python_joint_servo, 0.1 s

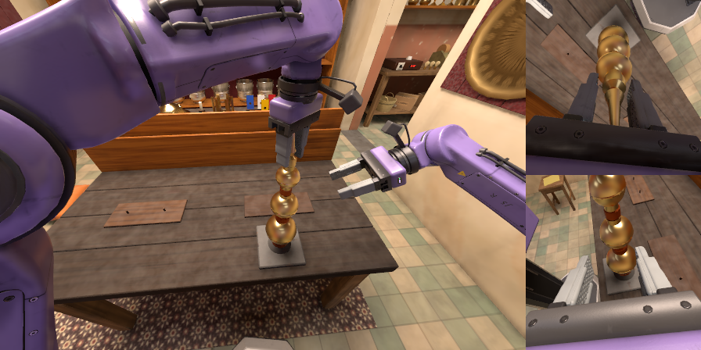R joints 100 70 96 105 -6 -85 144, 458 -163 320, -7 86 -50, 100 8 0, 57. L joints 156 -8 43 64 27 -114 128, 454 -34 402, 0 0 -100, -74 67 0, 40. Torso joints 622. Base. Head 4 41. Camera 134 5 622, 75 5 -66, 7 -100 0
right.servo_j([1.751, 1.223, 1.673, 1.830, -0.110, -1.488, 2.507])
right.gripper.move(0.057)
left.servo_j([2.729, -0.145, 0.747, 1.119, 0.478, -1.987, 2.226])
left.gripper.move(0.040)
torso.move(0.622)
base.move(0.000, 0.000, 0.000)
head.move(0.066, 0.720)

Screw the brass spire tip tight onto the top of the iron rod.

right.servo_j([1.751, 1.223, 1.673, 1.828, -0.109, -1.489, 2.506])
left.servo_j([2.727, -0.148, 0.746, 1.115, 0.480, -1.989, 2.236])
left.gripper.move(0.000)
head.move(0.064, 0.720)
